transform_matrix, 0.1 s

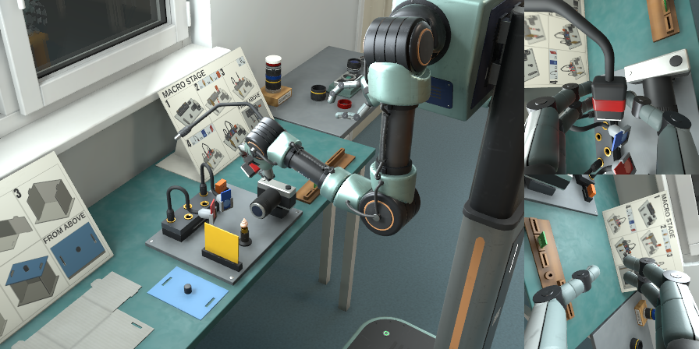R 417 -173 955, 74 41 -53, 62 -14 77, 30, tips 0 -24 146, 12 23 146, -12 23 147. L 465 143 902, 49 -48 -73, -80 8 -59, 34, tips 0 23 145, 12 -29 146, -12 -27 147. Base. Camera -352 1196 1744, 51 -67 -55, -80 -60 0
right matrix: -0.241 0.623 0.744 0.417 0.901 -0.141 0.410 -0.173 0.360 0.770 -0.527 0.955; gripper: 0.030; thumb: 0.000 -0.024 0.146; index: 0.012 0.023 0.146; middle: -0.012 0.023 0.147
left matrix: -0.337 -0.803 0.491 0.465 -0.875 0.076 -0.478 0.143 0.347 -0.591 -0.729 0.902; gripper: 0.034; thumb: 0.000 0.023 0.145; index: 0.012 -0.029 0.146; middle: -0.012 -0.027 0.147
base: 0.000 0.000 0.000

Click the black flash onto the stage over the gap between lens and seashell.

right matrix: -0.242 0.623 0.744 0.417 0.900 -0.143 0.412 -0.175 0.362 0.769 -0.526 0.955; thumb: 0.000 -0.024 0.145
left matrix: -0.337 -0.802 0.492 0.465 -0.877 0.077 -0.475 0.142 0.343 -0.592 -0.729 0.902; gripper: 0.019; thumb: 0.000 0.000 0.136; index: 0.012 -0.016 0.143; middle: -0.012 0.002 0.136
base: -0.017 0.034 0.108
